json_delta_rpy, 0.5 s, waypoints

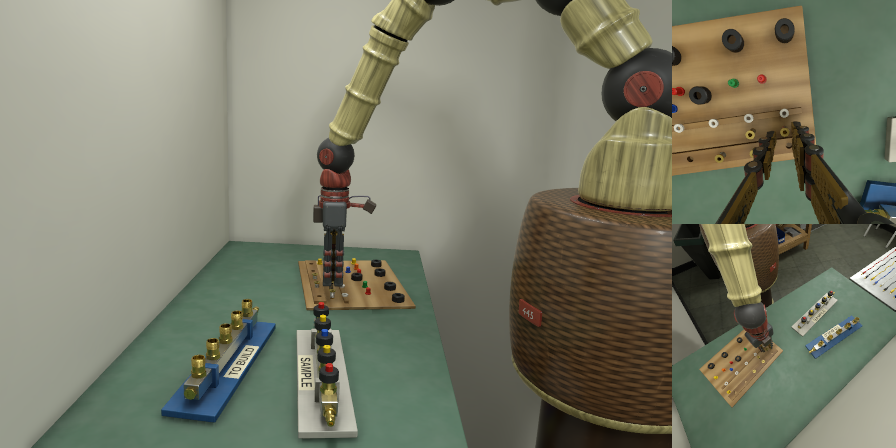R 435 -419 904, -1 1 -100, 25 97 1, 23. Base. Camera 771 769 1333, -27 -93 -24, -96 27 3

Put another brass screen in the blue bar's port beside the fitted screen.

{"arm": {"position": {"x": 0.0, "y": 1.5, "z": -20.5}, "rotation": {"roll": -0.3, "pitch": 0.0, "yaw": 0.0}}, "base": {"forward": 0.0, "left": -0.2, "turn_left": 0.0}}
